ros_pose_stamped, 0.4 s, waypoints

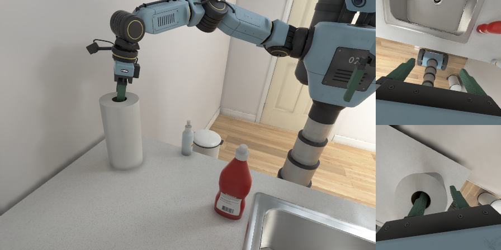R 503 -652 213, 13 -15 -98, -77 -64 -1, 56. L 422 -11 328, 0 0 -100, 0 -100 0, 110. Camera 982 -241 506, -79 -30 -53, -39 92 6
right_pose: {position: {x: 0.5027, y: -0.6519, z: 0.2133}, orientation: {x: 0.901, y: -0.422, z: 0.090, w: 0.038}}
right_gripper: {position: 0.0563}
left_pose: {position: {x: 0.4219, y: -0.0114, z: 0.3277}, orientation: {x: 1.000, y: 0.000, z: 0.000, w: 0.000}}
left_gripper: {position: 0.1100}

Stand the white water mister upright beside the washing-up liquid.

right_pose: {position: {x: 0.4920, y: -0.6398, z: 0.2523}, orientation: {x: 0.907, y: -0.405, z: 0.105, w: 0.045}}
left_pose: {position: {x: 0.4217, y: -0.0113, z: 0.3278}, orientation: {x: 1.000, y: 0.000, z: 0.000, w: 0.000}}
